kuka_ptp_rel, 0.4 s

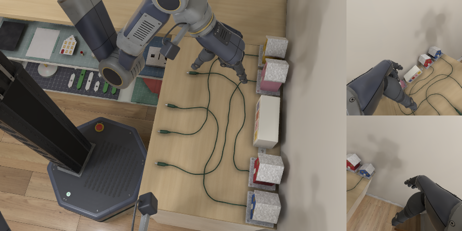R joints 43 50 -41 100 32 -98 14, 541 -270 332, 0 0 -100, 100 0 0, 96, tips 15 -12 123, 21 106 124, 4 106 125, -13 107 122, -28 104 102. L joints -25 39 20 114 -17 -113 -7, 485 153 344, 0 0 -100, -100 0 0, 72, tips 15 12 123, 16 -106 124, 6 -44 74, -10 -40 66, -21 -39 60. Torso joints 728. Base. Camera 521 -224 971, -15 36 -92, 94 33 -3

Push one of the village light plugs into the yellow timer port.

R: PTP_REL {A1 -0.01, A2 0.01, A3 0.00, A4 0.11, A5 -0.01, A6 -0.08, A7 0.06}
L: PTP_REL {A1 -0.73, A2 -9.12, A3 5.75, A4 4.18, A5 14.94, A6 2.89, A7 -5.58}
L: GRIP(53.3)
L: SET_thumb({thumb_x 0.1, thumb_y -12.7, thumb_z 1.2})
L: SET_index({index_x -0.2, index_y 13.5, index_z 1.0})
